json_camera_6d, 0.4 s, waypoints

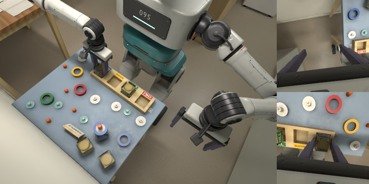R -188 -115 880, -9 46 88, -80 -56 21, 54. L 185 157 634, -9 46 88, -80 -56 21, 128. Base. Camera 800, 9 -46 -88
{"right": {"position": [-0.188, -0.115, 0.880], "rotation": [-0.595, 0.686, -0.419, -0.799, -0.562, 0.215], "gripper": 0.054}, "left": {"position": [0.185, 0.157, 0.634], "rotation": [-0.596, 0.684, -0.419, -0.798, -0.563, 0.215], "gripper": 0.128}, "base": [0.000, 0.000, 0.000]}

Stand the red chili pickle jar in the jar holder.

{"right": {"position": [-0.188, -0.118, 0.874], "rotation": [-0.595, 0.686, -0.418, -0.799, -0.562, 0.214], "gripper": 0.066}, "left": {"position": [0.180, 0.159, 0.634], "rotation": [-0.572, 0.701, -0.426, -0.816, -0.542, 0.202], "gripper": 0.128}, "base": [0.000, 0.000, 0.000]}
